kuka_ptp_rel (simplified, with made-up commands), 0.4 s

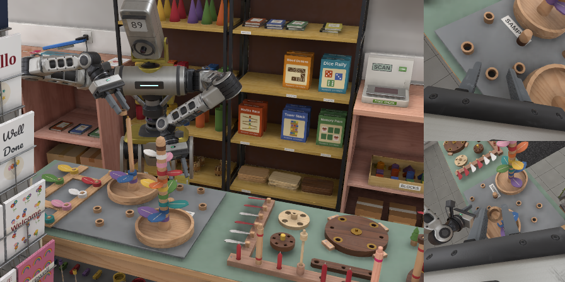R joints 120 45 -91 111 -78 57 19, 462 -50 1198, 46 56 -69, 78 -63 1, 26. L joints 107 21 -128 126 -134 85 136, 439 135 925, 67 26 -69, 36 -93 1, 48. Torso joints 414. Base. Camera 2018 258 1800, -91 0 -42, 0 100 0

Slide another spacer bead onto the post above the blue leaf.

R: PTP_REL {A1 -0.11, A2 -2.49, A3 -2.45, A4 0.04, A5 -2.29, A6 -2.80, A7 2.48}
R: GRIP(0.0)
L: PTP_REL {A1 0.07, A2 0.04, A3 0.03, A4 0.03, A5 0.06, A6 -0.01, A7 -0.05}
